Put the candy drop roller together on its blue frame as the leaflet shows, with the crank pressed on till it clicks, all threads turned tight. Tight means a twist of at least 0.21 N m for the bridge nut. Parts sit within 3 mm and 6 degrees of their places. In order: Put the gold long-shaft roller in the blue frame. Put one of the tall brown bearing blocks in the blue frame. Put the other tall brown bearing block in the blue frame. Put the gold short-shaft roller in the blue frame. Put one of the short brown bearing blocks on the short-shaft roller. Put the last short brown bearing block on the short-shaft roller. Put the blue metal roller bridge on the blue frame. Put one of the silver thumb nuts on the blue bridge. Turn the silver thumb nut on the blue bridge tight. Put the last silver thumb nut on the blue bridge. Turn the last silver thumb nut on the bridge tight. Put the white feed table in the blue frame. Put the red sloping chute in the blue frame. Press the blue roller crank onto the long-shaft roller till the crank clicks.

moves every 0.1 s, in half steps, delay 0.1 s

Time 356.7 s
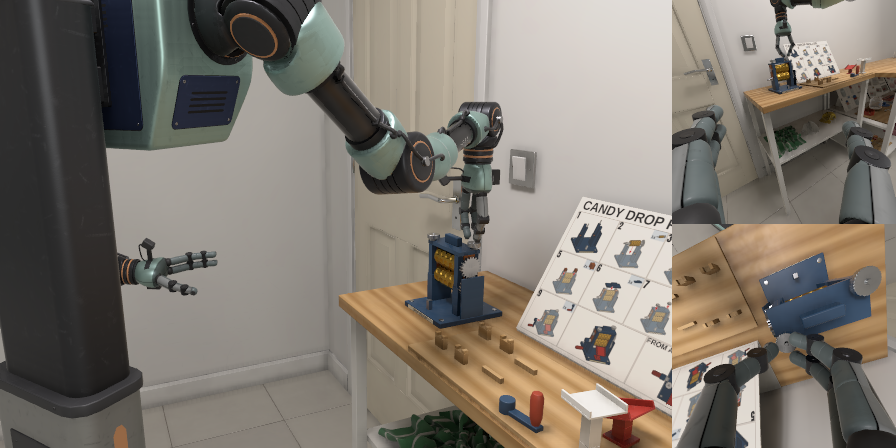C513 R570571540500600500480500598011t500485645i512513646m488513646e523525478 L420598561600502491491519402126t500575645i512426647m488426647e346545507

R500498498500392500500
R500498500500392500500
R500500500500400500500
R500506500500440498500
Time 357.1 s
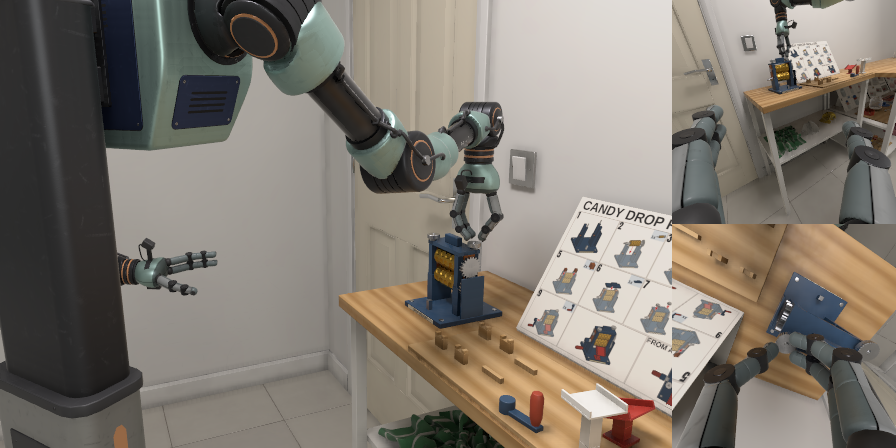C513 R570571541500600500421500561011t500485645i512513646m488513646e523525478 L420598561600502491491519402126t500575645i512426647m488426647e346545507

R500512498500484498500
R498510496500540500500
R498506494500586500500
R500506496500606500500i500501501
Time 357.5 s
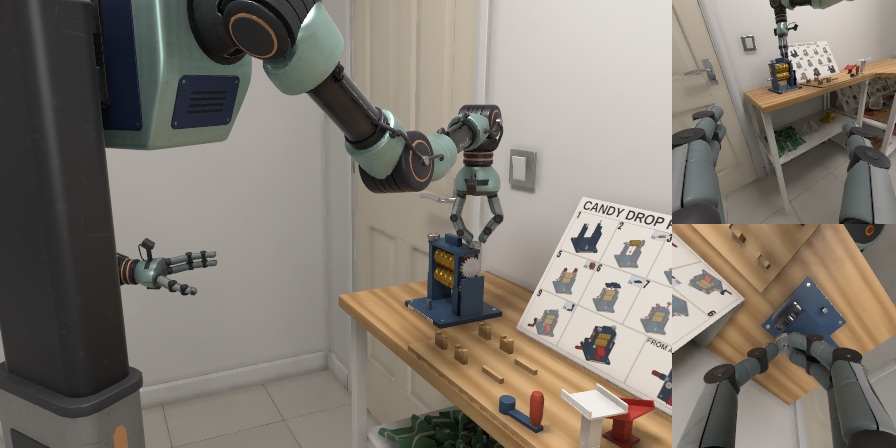C513 R570572541501600500408501540010t500485645i512512646m488513646e522525478 L419598561600502491491519402126t500575645i512426647m488426647e346545507

R500506496500610500500i500502501m500500501
R500504496500610500500
R500506496500610500500
R500506496500608500500i500502501
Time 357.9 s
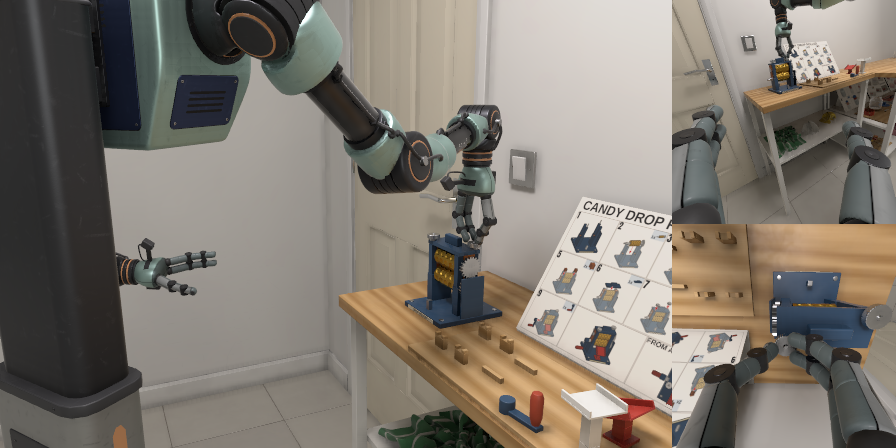C513 R570572541501600500464500593010t500485645i512512646m488513646e522526478 L419598561600502491491519402126t500575645i512426647m488426647e346545507

R498506494500610500500m500501501
R498506494500612500500i500503501
R498506496500612500500m500501501
R500506496500610500500i500503501
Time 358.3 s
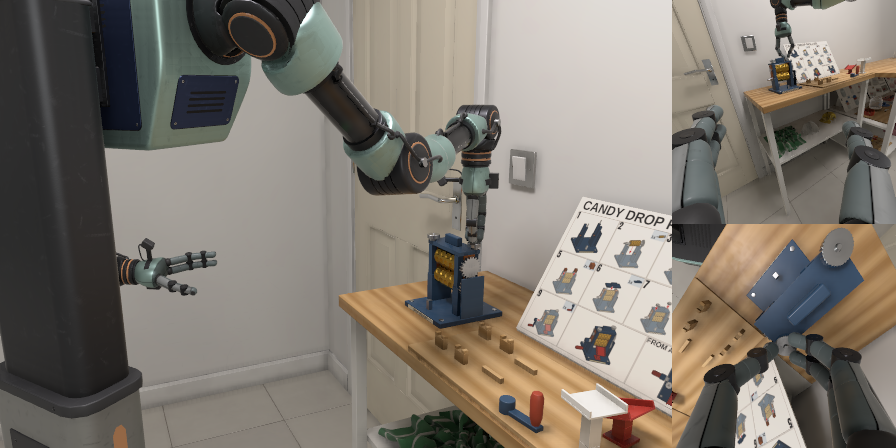C513 R569572541501600500542499591010t500485645i512513646m488513646e522526478 L419598561600502491491519402126t500575645i512426647m488426647e346545507

R500506494500608502500
R500506494500610502500
R500506494498612502500i500502501
R500506496498610502500
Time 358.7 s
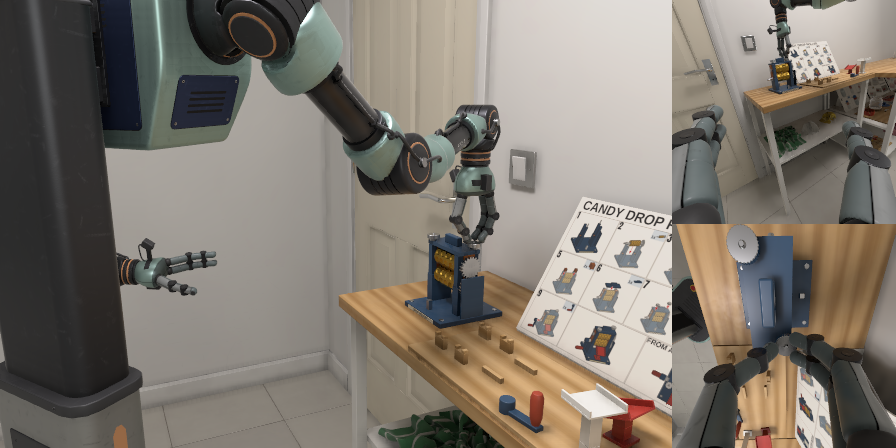C513 R569572541501600501595499533011t500485645i512514647m488514647e522526478 L419598561600502491491519402126t500575645i512426647m488426647e346545507

R498506496500610500500
R498506496500610500500
R498506496500610502500i500502501
R498508496500612502500
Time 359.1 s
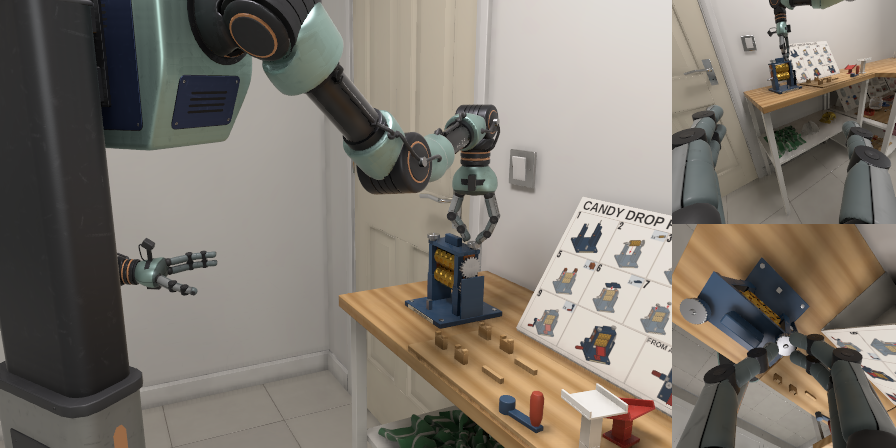C513 R570572542502600500593499464011t500485645i512514647m488514647e522526478 L419598561600502491491519402126t500575645i512426647m488426647e346545507

R500508496500612502500
R498508496500610502500
R498508496502610502500i500502501
R498508496502612500500i500501501
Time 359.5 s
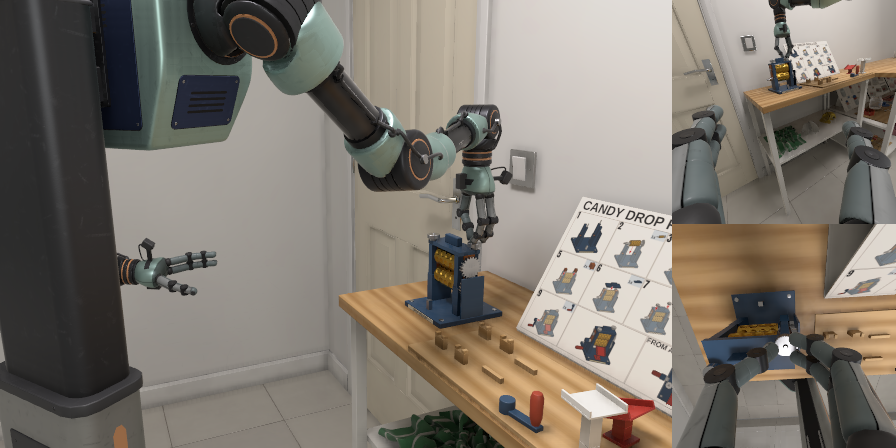C513 R570572542501600500529499404011t500485645i512514647m488514647e522525479 L419598561600502491491519402126t500575645i512426647m488426647e346545507

R498508498500602500500i500499499
R496508500500566502500
R494508502502524502500
Ri500499500
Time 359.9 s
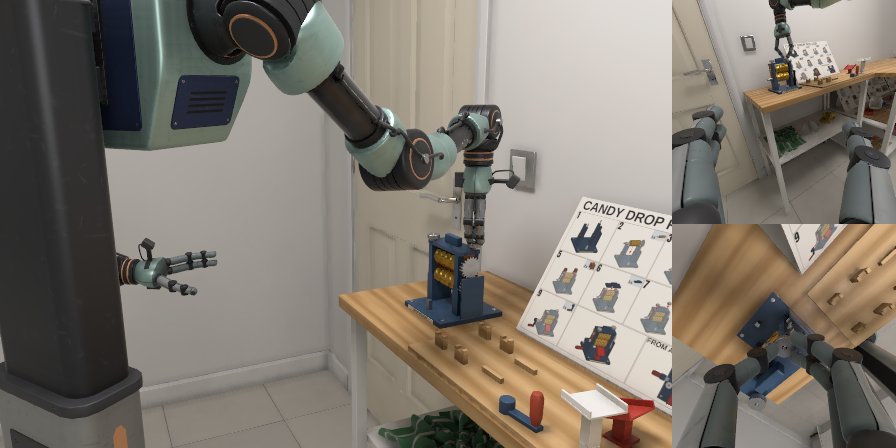C513 R571572541501600499463500407011t500485645i512514647m488513646e523524479 L419598560600502491491519402126t500575645i512426647m488426647e346545507

hold
R494506500t500495500i500504500m500505501
R494498500t500489500i500510500m500513501
R492490498500494500500t500490500i500510500m500515501
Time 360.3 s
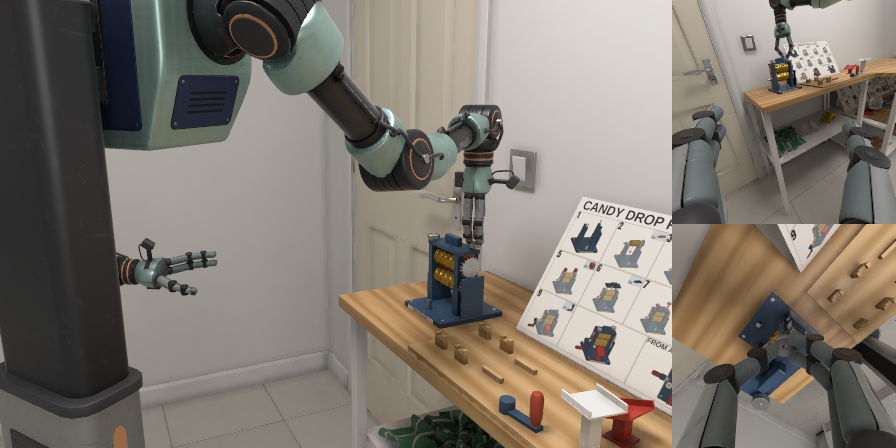C513 R571572541501600500461500408011t500485645i512514647m488514646e523525479 L419598561600502491491519402126t500575645i512426647m488426647e346545507

R494488496500458500500
R496492496500422500500m500503500
R498496494500404500500m500498499
R498498496500400500500
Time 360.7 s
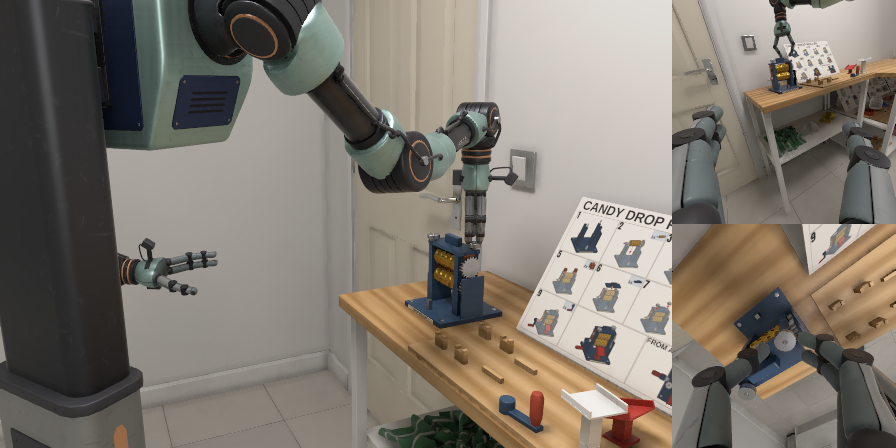C513 R569571542501600500491500400033t500475645i512523647m488527647e522525478 L419598561600502491491519402126t500575645i512426647m488426647e346545507

R500498496500400500500
R498500496500400500500m500499500
R498498496500398500500
R494500492498398502500
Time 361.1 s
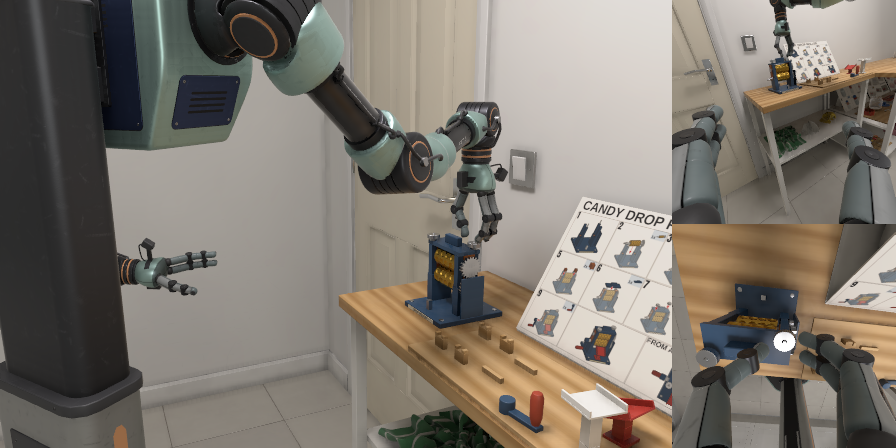C513 R570571541501600501561500421032t500475645i512524647m488525646e522526478 L420598561600502491491519402126t500575645i512426647m488426647e346545507

R498500492498400500500
R500500494498400500500
R500498498500398500500
R502498498500400500500
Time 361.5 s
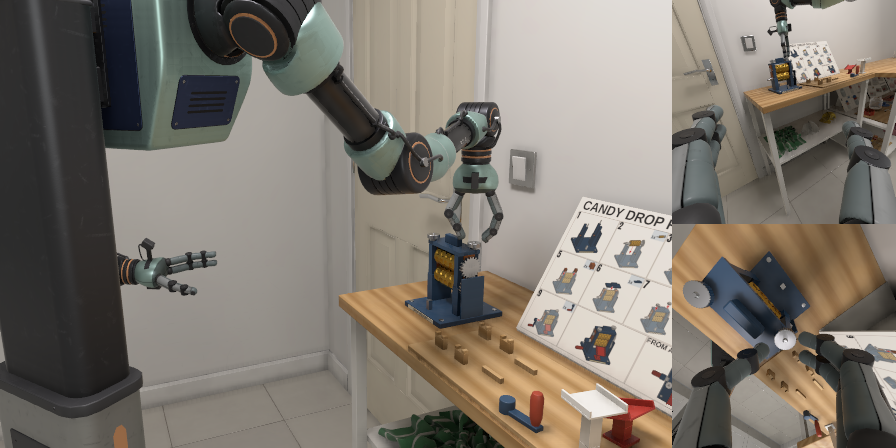C513 R569571540500600500597499475032t500475645i512524647m488524647e522526478 L419598561600502491491519402126t500575645i512426647m488426647e346545507

R502498498500398500500
R502498498500398500500
R500498496500400500500
R500498496500400500500
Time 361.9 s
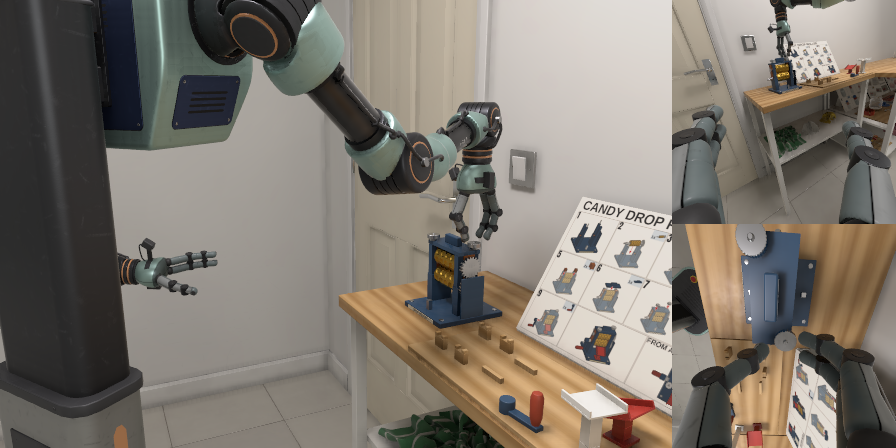C513 R570571541501600500582500557032t500475645i512524647m488524647e522526478 L420598561600502491491519402126t500575645i512426647m488426647e346545507

R502498498500400500500
R502500500500404500500
R500516498500440500500
R500530498
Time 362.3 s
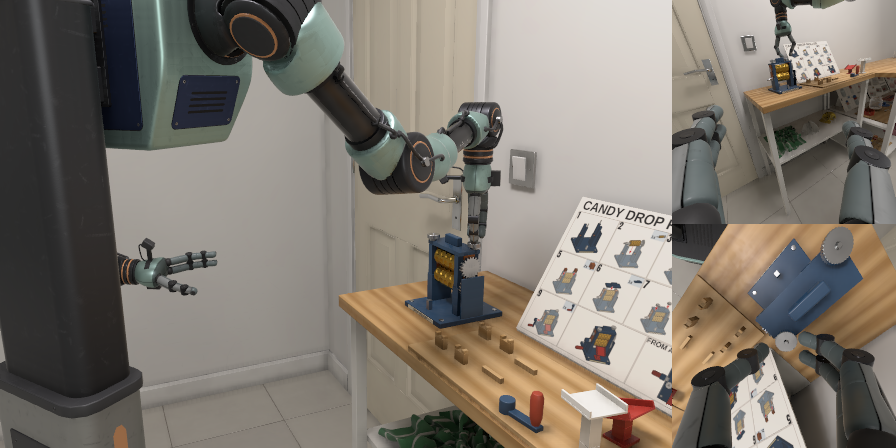C513 R570571540501600500531500595032t500475645i512524647m488524647e523526478 L419598561600502491491519402126t500575645i512426647m488426647e346545507

R500522498
R498506498500500500500
hold
Rt500504500i500495500m500496500
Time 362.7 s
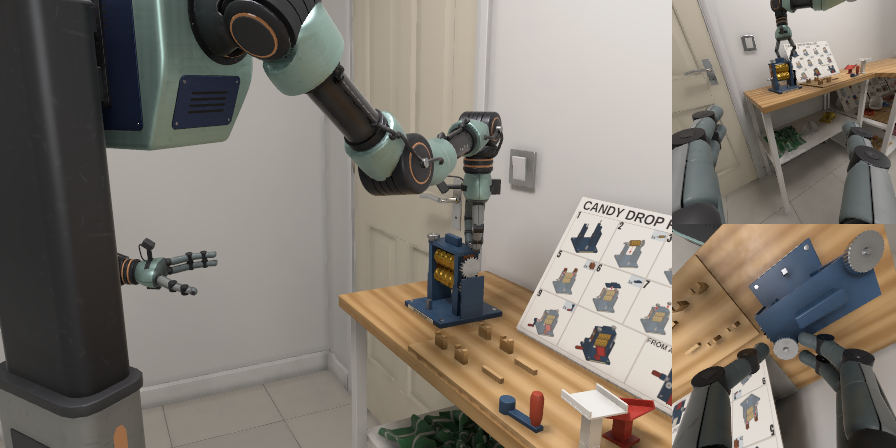C513 R570575541500600500514500599032t500475645i512524647m488524647e522526477 L420598561600502491491519402126t500575645i512426647m488426647e346545507

Rt500505500m500495500
R500498498i500495500m500495500
Rt500505500i500499500m500495500
Rt500505500m500495500
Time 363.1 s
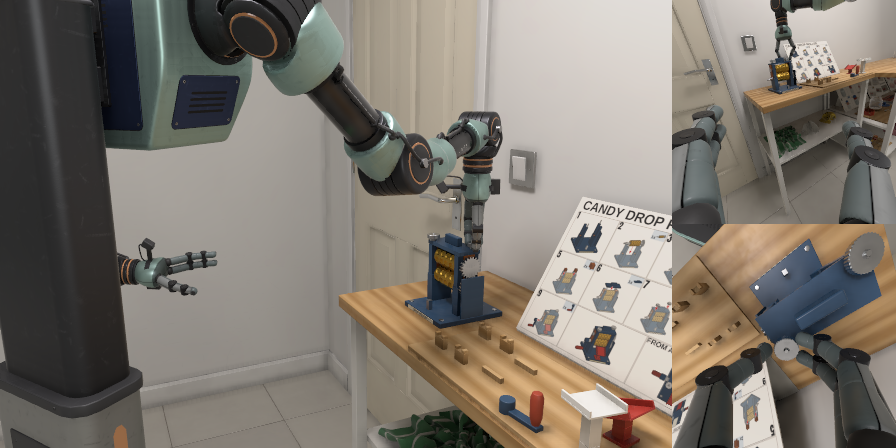C513 R570575541500600500514500599024t500479645i512521647m488520647e522526477 L419598561600502491491519402126t500575645i512426647m488426647e346545507

Rt500505498i500495498m500496498
Rt500515493i500485495m500488495
Rt500524487i500477491m500481491
hold
Rt500524488m500481492
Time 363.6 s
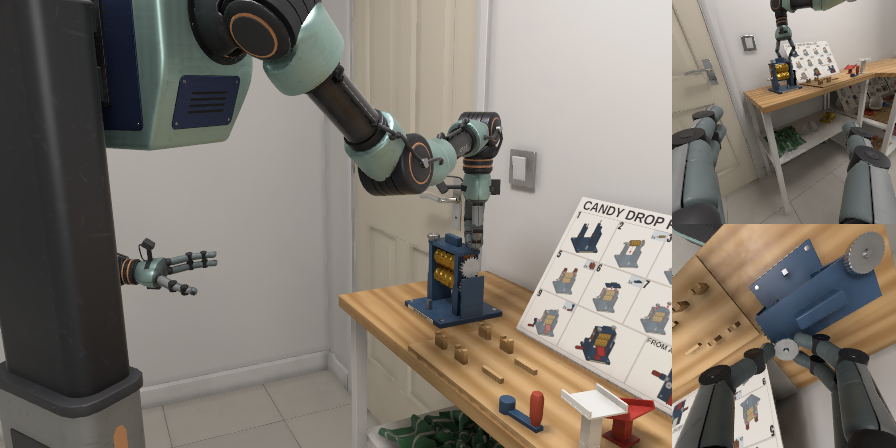C513 R570576541500600500514500599019t500482645i512519646m488517646e522526477 L420598561600502491491519402126t500575645i512426647m488426647e346545507

Ri500478491
Rt500524488
hold
R500496496500504500500
R500496496500522500500
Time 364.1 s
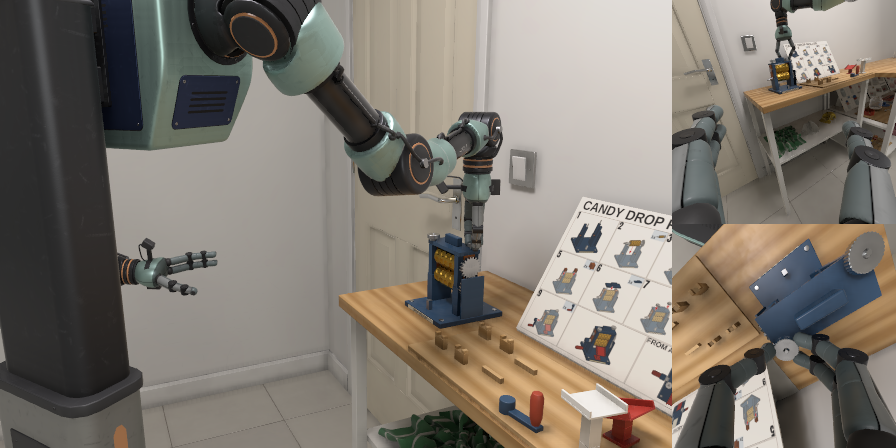C513 R570576541500600500515500599017t500483644i512518646m488517645e522526477 L420598561600502491491519402126t500575645i512426647m488426647e346545507

R500496496500542500500
R500496496500552500500
R500496496500554498500
R500496496500554498500
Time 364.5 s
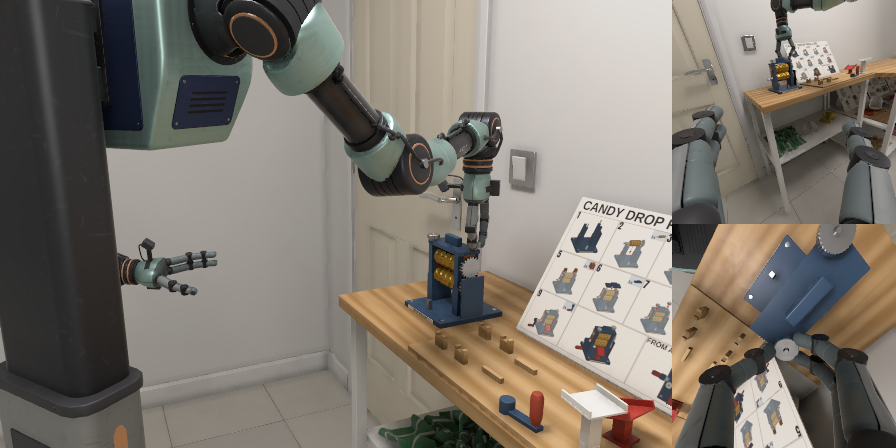C513 R570576541500600500544500590017t500483644i512518646m488517645e522526477 L419598561600502491491519402126t500575645i512426647m488426647e346545507

R500496496500556500500
R500496496500556500500
R500496496500554500500
R500496496500554500500
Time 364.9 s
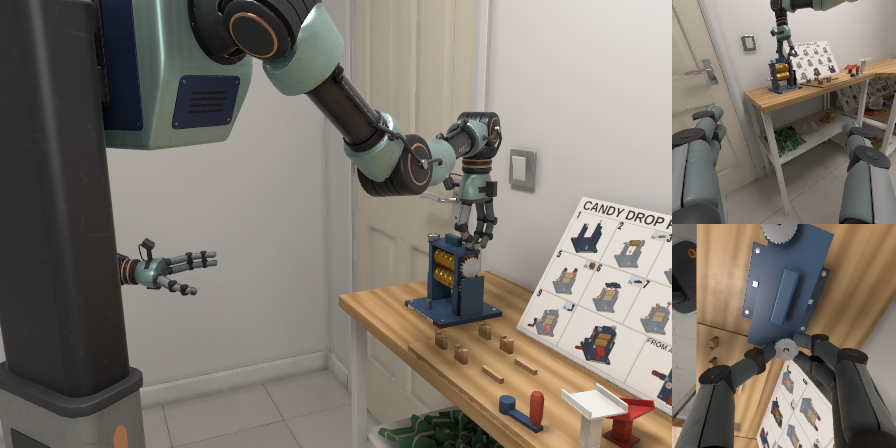C513 R570576541500600500576500564017t500483644i512518646m488517645e522526477 L419598561600502491491519402126t500575645i512426647m488426647e346545507

R500496496500554500500
R500496496500556500500
R500496496500554500500
R500496496500542500500
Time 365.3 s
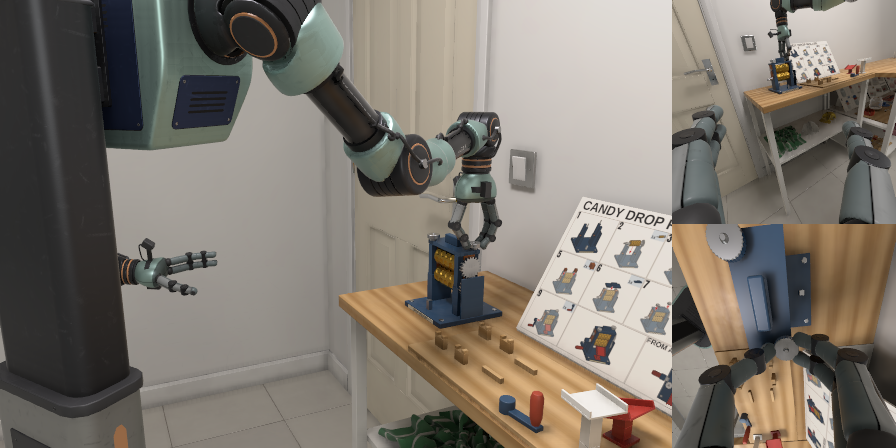C513 R570576541500600500594500534017t500483644i512518646m488517645e522526477 L419598561600502491491519402126t500575645i512426647m488426647e346545507

R500496496500528500500
R500496496500520500500
R500496494500518500500
R500496494500518500500
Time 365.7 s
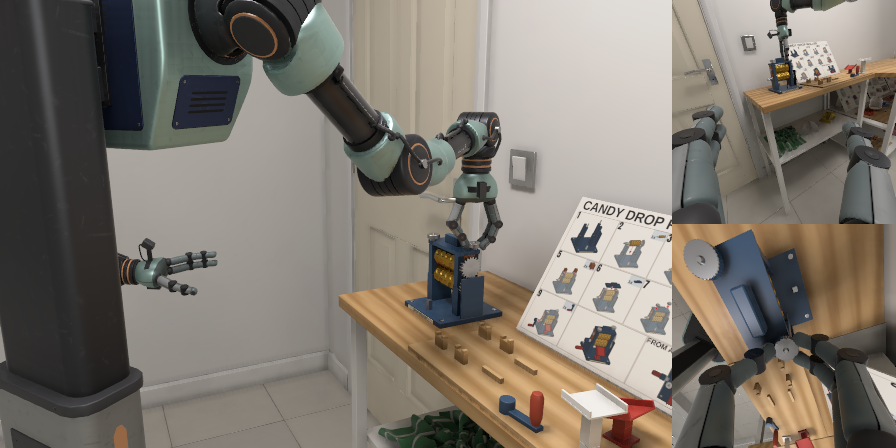C513 R569576541500600500599500511017t500483644i512518646m488517645e522526478 L419598561600502491491519402126t500575645i512426647m488426647e346545507

R500496496500518500500
R500496496500520500500
R500496494500520500500
R500496494500518500500
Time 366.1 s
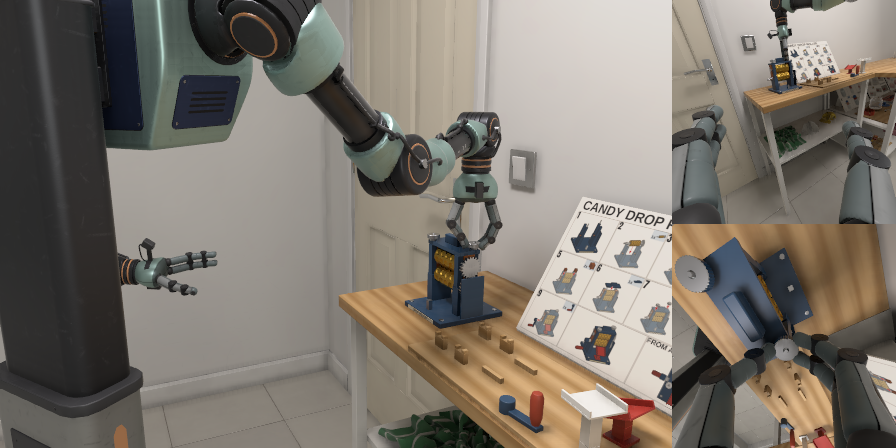C513 R569576541500600500600500497017t500483644i512518646m488517645e522526477 L419598561600502491491519402126t500575645i512426647m488426647e346545507

R500496494500518500500
R500496496500520500500
R500496494500518500500t500523489i500479491m500482493
R500496494500512500500
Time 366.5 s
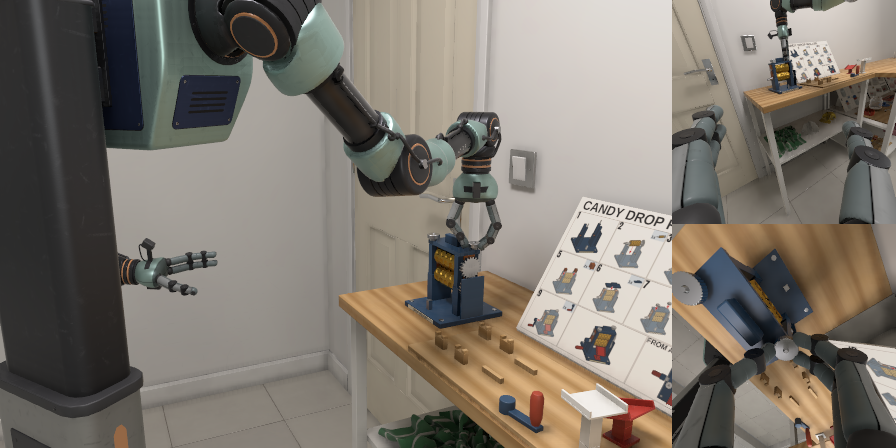C513 R569576541500600500598500482017t500483644i512518646m488517645e522526477 L419598561600502491491519402126t500575645i512426647m488426647e346545507

hold
hold
R500498496500500500500
hold
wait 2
